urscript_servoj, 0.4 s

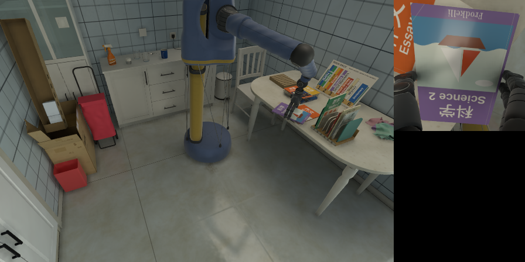R joints 82 51 -116 103 -59 -13 -91, 665 -351 771, 1 0 -100, -63 -78 -1, 152, tips 0 -102 170, 15 101 171, -15 100 172. Torso joints 817. Base. Camera -89 -1807 1754, -2 77 -64, 100 3 1
servoj([1.4253, 0.8829, -2.0221, 1.7954, -1.0310, -0.2189, -1.5847])
rq_move(0)
set_thumb([0.000, -0.102, 0.170])
set_index([0.015, 0.101, 0.171])
set_middle([-0.015, 0.100, 0.172])
set_torso([0.817])
set_base([0.000, 0.000, 0.0000])

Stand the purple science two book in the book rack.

servoj([1.4448, 0.8769, -2.0549, 1.8029, -1.0152, -0.2181, -1.8883])
set_thumb([0.000, -0.097, 0.173])
set_index([0.015, 0.098, 0.173])
set_middle([-0.015, 0.097, 0.174])
